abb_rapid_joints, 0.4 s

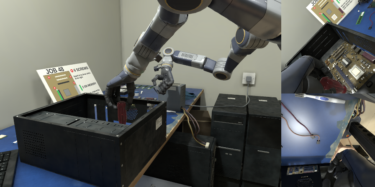R joints 73 58 -61 68 96 -104 132, 480 -353 172, 50 84 -24, -52 6 -85, 8, tips 18 31 106, 18 63 108, 7 44 74, -10 40 66, -21 39 59. L joints 22 106 -113 92 72 -42 58, 547 21 185, 1 1 -100, -90 43 0, 22, tips 16 -30 124, 22 -65 124, 4 -68 125, -12 -59 120, -28 -65 109. Torso joints 662. Base. Camera 341 743 411, 19 -95 -24, -98 -19 -2
T_ROB_R: MoveAbsJ [72.7,58.5,-61.3,68.3,95.8,-104.4,131.5], vmax, fine, tool0;
T_ROB_R: g_MoveTo 7.8;
T_ROB_R: Set_thumb [17.9,30.7,106.2];
T_ROB_R: Set_index [17.8,63.4,107.8];
T_ROB_R: Set_middle [6.5,43.6,73.8];
T_ROB_R: Set_ring [-9.7,40.2,66.0];
T_ROB_R: Set_little [-21.3,39.0,59.4];
T_ROB_L: MoveAbsJ [22.4,105.7,-112.6,91.8,71.9,-42.4,57.8], vmax, fine, tool0;
T_ROB_L: g_MoveTo 21.9;
T_ROB_L: Set_thumb [15.5,-29.8,123.9];
T_ROB_L: Set_index [21.7,-65.3,124.5];
T_ROB_L: Set_middle [4.5,-68.0,124.9];
T_ROB_L: Set_ring [-12.4,-58.5,120.0];
T_ROB_L: Set_little [-27.9,-65.0,108.9];
Set_torso [662.2];
Set_base [0.0,0.0,0.0];

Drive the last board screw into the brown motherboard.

T_ROB_R: MoveAbsJ [72.7,58.4,-61.3,68.3,95.7,-104.3,131.5], vmax, fine, tool0;
T_ROB_R: g_MoveTo 8.3;
T_ROB_R: Set_thumb [18.0,30.6,106.2];
T_ROB_R: Set_index [18.4,62.9,107.9];
T_ROB_R: Set_middle [6.5,43.7,73.6];
T_ROB_R: Set_ring [-9.7,40.2,66.2];
T_ROB_R: Set_little [-20.9,39.2,59.0];
T_ROB_L: MoveAbsJ [28.8,96.6,-104.0,84.1,97.8,-39.3,-0.6], vmax, fine, tool0;
T_ROB_L: g_MoveTo 6.7;
T_ROB_L: Set_thumb [19.1,-66.6,106.0];
T_ROB_L: Set_index [20.1,-47.2,118.4];
T_ROB_L: Set_middle [5.2,-49.0,116.3];
T_ROB_L: Set_ring [-12.4,-58.4,120.0];
T_ROB_L: Set_little [-27.8,-65.6,108.9];
Set_torso [663.2];
